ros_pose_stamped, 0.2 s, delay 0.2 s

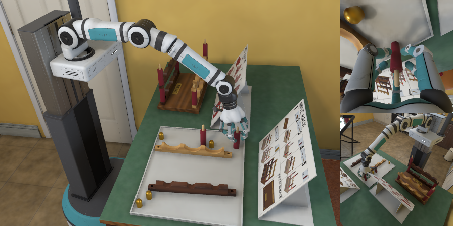R 840 -10 78, 26 -8 -96, 95 20 24, 46, tips 0 -31 146, 29 -10 147, 18 25 147, -18 25 147, -29 -10 146. Base. Camera 1048 -1117 1043, -35 72 -60, 92 38 -7
pose: {position: {x: 0.8401, y: -0.0103, z: 0.0777}, orientation: {x: 0.630, y: 0.764, z: 0.054, w: 0.126}}
gripper: {position: 0.0462}
thumb: {thumb_x: 0.0000, thumb_y: -0.0308, thumb_z: 0.1463}
index: {index_x: 0.0293, index_y: -0.0100, index_z: 0.1469}
middle: {middle_x: 0.0184, middle_y: 0.0252, middle_z: 0.1466}
ring: {ring_x: -0.0184, ring_y: 0.0252, ring_z: 0.1470}
little: {little_x: -0.0290, little_y: -0.0097, little_z: 0.1463}
base: {forward: 0.0000, left: 0.0000, turn_left: 0.000}

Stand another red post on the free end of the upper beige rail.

pose: {position: {x: 0.8402, y: -0.0104, z: 0.0722}, orientation: {x: 0.630, y: 0.764, z: 0.054, w: 0.126}}
gripper: {position: 0.0438}
thumb: {thumb_x: 0.0000, thumb_y: -0.0298, thumb_z: 0.1463}
index: {index_x: 0.0273, index_y: -0.0090, index_z: 0.1469}
middle: {middle_x: 0.0174, middle_y: 0.0242, middle_z: 0.1466}
ring: {ring_x: -0.0164, ring_y: 0.0232, ring_z: 0.1470}
little: {little_x: -0.0280, little_y: -0.0087, little_z: 0.1463}
